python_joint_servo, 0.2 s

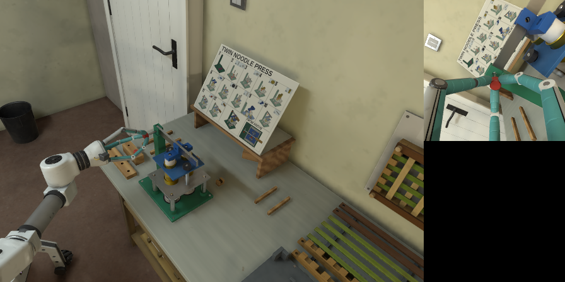R joints 106 48 -104 124 -15 -48 -77, 741 23 243, 86 50 -4, -4 -2 -100, 13, tips 0 -11 198, 11 7 199, -12 7 199. Torso joints 152. Base. Camera 807 -836 929, 15 75 -64, 99 -17 4
arm.servo_j([1.856, 0.832, -1.817, 2.170, -0.267, -0.836, -1.339])
arm.gripper.move(0.013)
arm.move_thumb(0.000, -0.011, 0.198)
arm.move_index(0.011, 0.007, 0.199)
arm.move_middle(-0.012, 0.007, 0.199)
torso.move(0.152)
base.move(0.000, 0.000, 0.000)

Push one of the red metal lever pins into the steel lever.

arm.servo_j([1.855, 0.810, -1.813, 2.141, -0.262, -0.828, -1.337])
arm.gripper.move(0.012)
arm.move_thumb(0.000, 0.006, 0.192)
arm.move_index(-0.015, -0.007, 0.187)
arm.move_middle(0.015, -0.007, 0.186)
